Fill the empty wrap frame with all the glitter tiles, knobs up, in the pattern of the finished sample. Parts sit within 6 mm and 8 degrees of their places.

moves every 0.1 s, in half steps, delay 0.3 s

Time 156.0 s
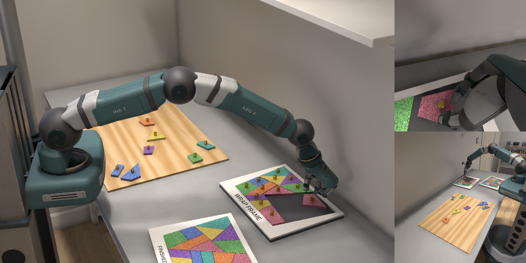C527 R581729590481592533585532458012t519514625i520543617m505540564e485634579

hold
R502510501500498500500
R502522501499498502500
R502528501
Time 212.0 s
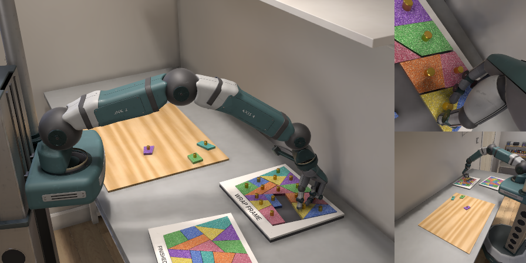C527 R575735586480593470584532544013t518513626i521543617m505540564e485635581

hold
Rt499501500
hold
R502500501
R504498501t500501500
R504490501
R499478504
R491468512500498500500
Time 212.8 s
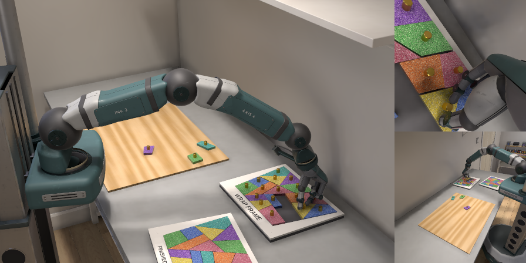C527 R575735586480593470584532544013t517514625i521543617m505540564e485635581

R483466523500496500500
R464478551502494501500
R446492576502492501500
R431498598502488501500
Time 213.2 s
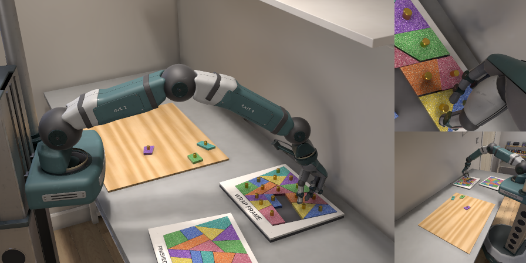C527 R574730588481593470583532545012t517514625i521543617m505540564e483630582

R425500611501486503500
R421500616501484503500
R420500618501484503500
R418500617501482503500
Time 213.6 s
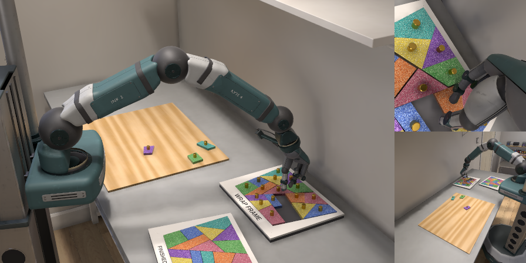C527 R563729604483594469580531551012t517514625i521543617m505540564e479622588

R418500619501482503500
R419500619501482503500
R418500619501482503500
R418500617501482503500
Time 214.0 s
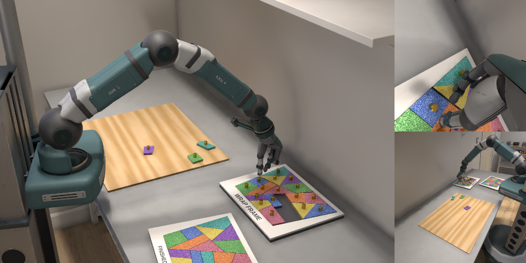C527 R546729628485594468572532561012t517514625i521543617m505540564e472615599

R418500619501480503500
R418500619501480503500
R418500619501480503500
R416500618501482503500
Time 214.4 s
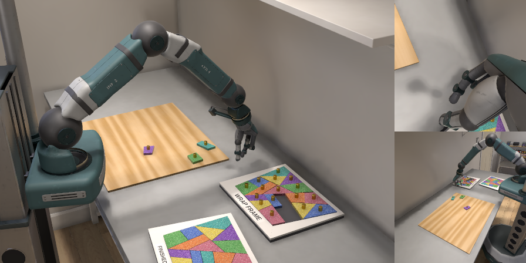C527 R530729652488594468563532571012t517514625i521543617m505540564e465611610

R419502615502482501500
R429506599502484501500
R440510580502486501500
R462512552
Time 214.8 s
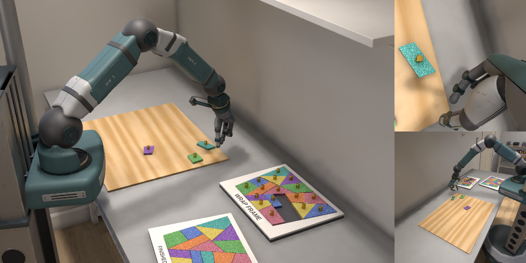C527 R513729676491594467551533579012t517514625i521543617m505540564e457612622

R479514527500496500500
R491508512
R497504503500500500500
hold
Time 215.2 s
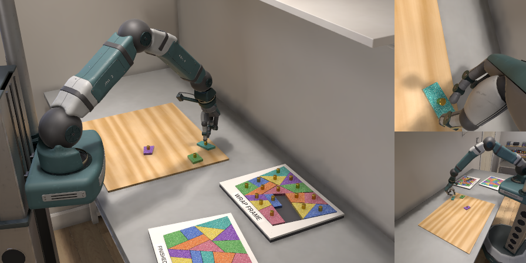C527 R503731690493594467544532584012t517514625i521543617m505540564e452615630

hold
R500506500
R498512499
R498516499
R500518500
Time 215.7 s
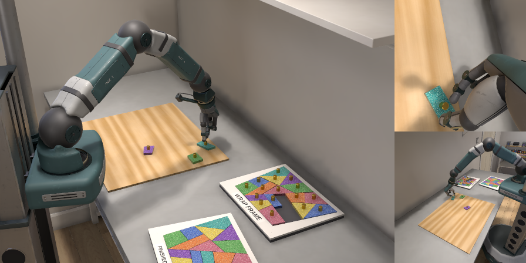C527 R502732691493594467544532584012t517514625i521543617m505540564e452616631

R500514500
R500510500
hold
hold
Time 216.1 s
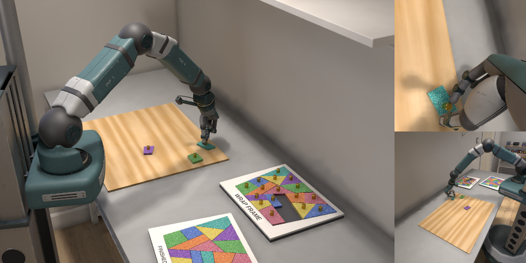C527 R502735691493594467544532584012t517514625i521543617m505540564e452618632

hold
Rt502508500i499498499
hold
Rt502508500
Rt502509499i500500499
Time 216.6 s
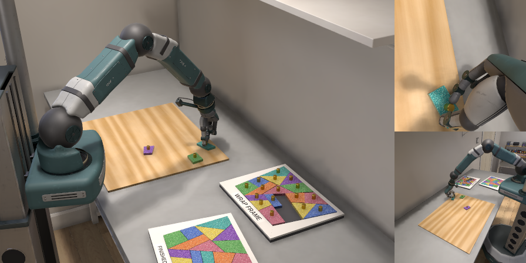C527 R502736691493594467544532584012t517514625i521543617m505540564e452619632

Rt503510499
hold
Ri499497498
Ri499496497
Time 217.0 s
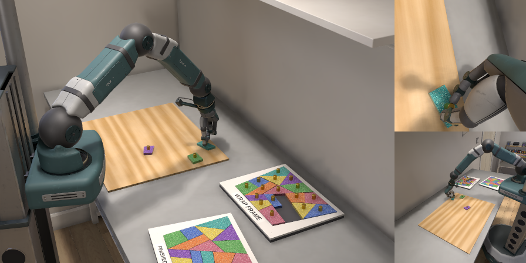C527 R502736691493594467544532584006t518520626i521542617m505540564e452619632

Rt502506499
hold
hold
R504486495499504502500
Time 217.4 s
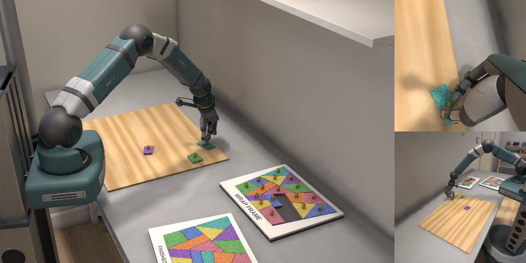C527 R502736691493594467544532584004t520523625i520544617m505540564e452619632

R509470486500512504500
R523454468501532509500
R537446446501554515500
R552458423501574522500
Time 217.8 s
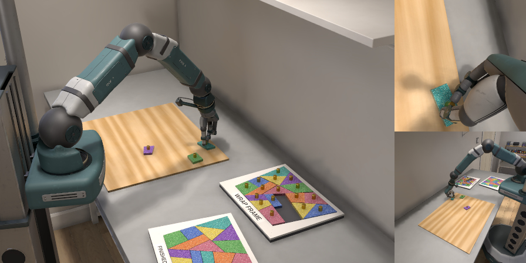C527 R502734691492594467545533583004t521522625i520544616m505540564e452617631

R559478409502590524500
R560494401500596523500
R558500396500598523500
R555504397499598521500
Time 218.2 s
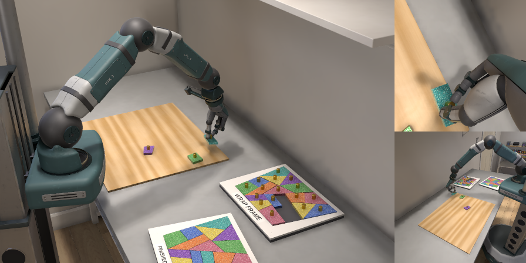C527 R508726681472593474567538563004t521522625i520543616m505540564e455613625

R554504396497598520500
R549504397497598520500
R544502399496596518500
R541502402494596517500
